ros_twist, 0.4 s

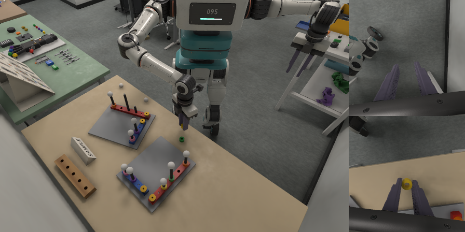R 511 -113 48, 1 0 -100, 84 55 1, 24. L 309 400 227, 0 0 -100, 60 80 0, 37. Base. Camera 1074 -139 804, -63 -2 -77, -3 100 0

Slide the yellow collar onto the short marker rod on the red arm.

right_twist: {linear: {x: -0.086, y: -0.243, z: 0.097}, angular: {x: 0.00, y: 0.00, z: 0.00}}
right_gripper: {position: 0.020}
left_twist: {linear: {x: 0.000, y: 0.000, z: 0.000}, angular: {x: 0.00, y: 0.00, z: 0.00}}
left_gripper: {position: 0.037}
cmd_vel: {linear: {x: 0.000, y: 0.000}, angular: {z: 0.000}}
